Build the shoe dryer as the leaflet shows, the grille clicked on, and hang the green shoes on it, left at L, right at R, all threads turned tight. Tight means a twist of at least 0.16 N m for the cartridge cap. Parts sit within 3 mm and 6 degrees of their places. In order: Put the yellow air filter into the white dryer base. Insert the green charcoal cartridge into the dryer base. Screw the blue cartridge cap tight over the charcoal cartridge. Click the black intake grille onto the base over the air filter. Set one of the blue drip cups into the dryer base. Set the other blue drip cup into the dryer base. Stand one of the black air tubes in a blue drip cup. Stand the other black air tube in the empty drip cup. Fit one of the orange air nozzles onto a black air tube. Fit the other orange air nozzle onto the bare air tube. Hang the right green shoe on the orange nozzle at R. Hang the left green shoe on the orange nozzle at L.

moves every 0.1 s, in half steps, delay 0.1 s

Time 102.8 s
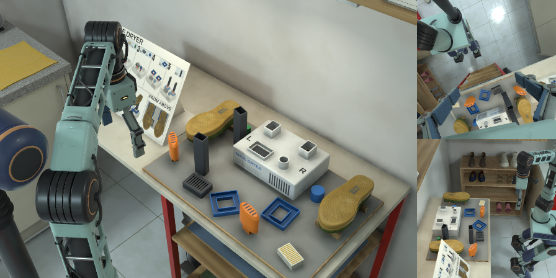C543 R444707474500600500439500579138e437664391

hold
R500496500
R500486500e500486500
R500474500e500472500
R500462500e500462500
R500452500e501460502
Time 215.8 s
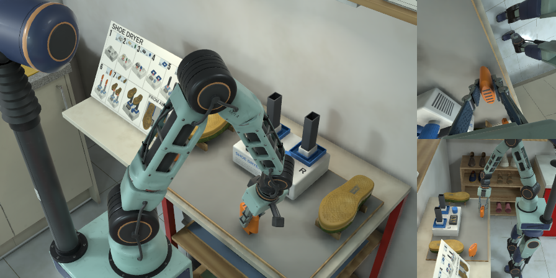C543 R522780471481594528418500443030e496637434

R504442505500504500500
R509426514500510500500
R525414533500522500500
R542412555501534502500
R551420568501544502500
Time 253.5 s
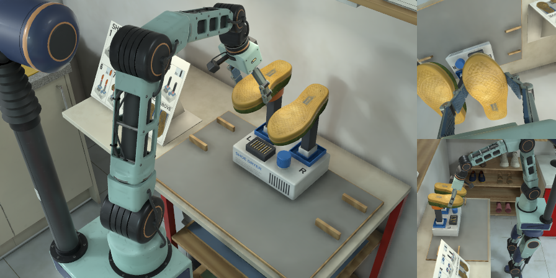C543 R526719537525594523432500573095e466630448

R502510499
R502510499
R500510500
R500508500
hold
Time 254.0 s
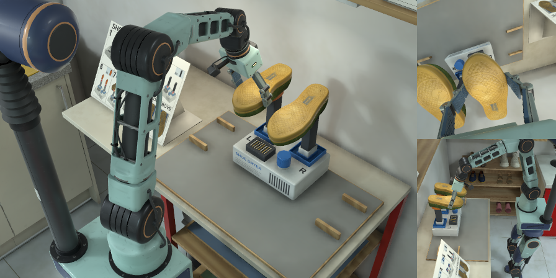C543 R526722537525594523432500573095e466630448

hold
hold
R497504497502500495500
R493508494507500491500
R492510490509500490500
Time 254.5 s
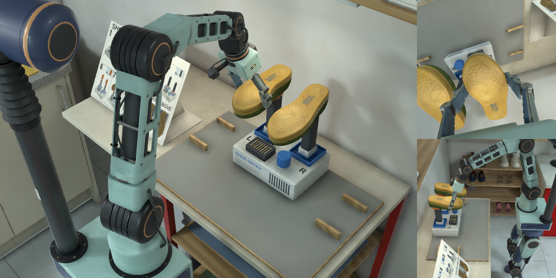C543 R526723537527593524432501573095e466630448

R493508492508500493517
R496506495
hold
R500500500
R500498500
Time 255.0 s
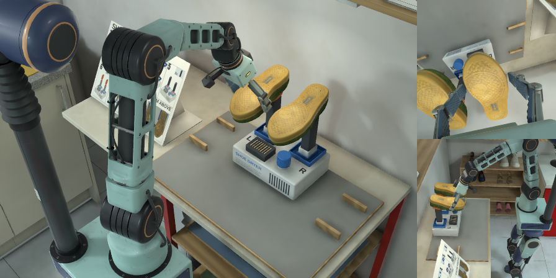C543 R525725536532590529432500573112e463629444

R500486500493500505500
R497470497489500511504
R487458488482500520500
R473450474477500525510
R457448460474500529500
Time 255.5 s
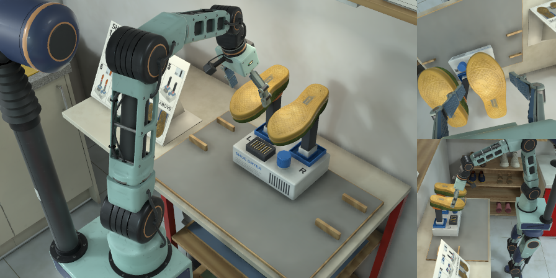C543 R523718533522596520432501573118e465629445

R447450449473500529510
R443452444473500529500
R444454446473498529506
R453462455477500525500
R463470465482500520500
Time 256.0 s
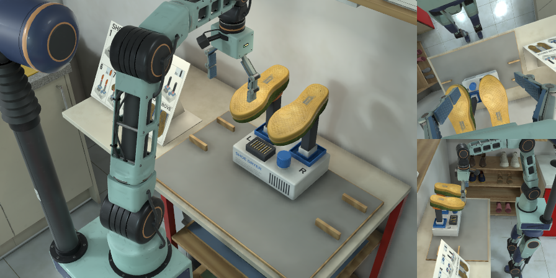C543 R510706521499600499432500573136e466630447

R475480473486500514500
R484488485491500510500
R493496492
R499498496497500503500
hold
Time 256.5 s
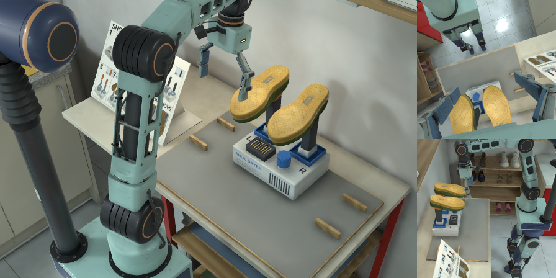C543 R504700515488599489432500573136e467630448

R501500502
hold
hold
hold
hold
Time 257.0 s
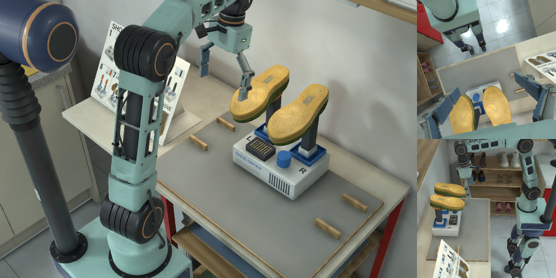C543 R504700515487598488432500573136e468631449

hold
hold
hold
hold
hold
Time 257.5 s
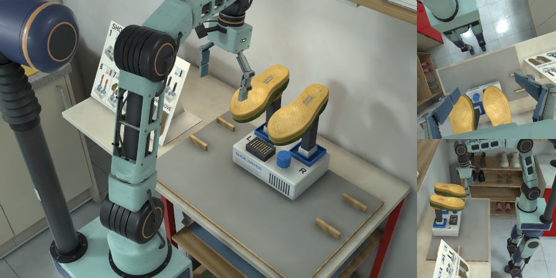C543 R504700515487598488432500573136e468631449

done
